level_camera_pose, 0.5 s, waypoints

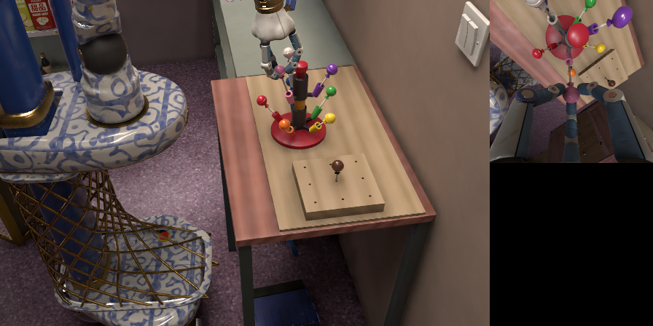R 53 665 1013, 14 99 -5, 49 -11 -86, 22, tips 0 -19 146, 16 9 146, -17 10 146. Base. Camera 916, -3 69 73, 100 4 0
R513666503514599495549489414022t500500500i500500500m500500500 B500500500

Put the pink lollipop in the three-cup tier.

R516673505513599495550490414008t500507497i490495495m510495495
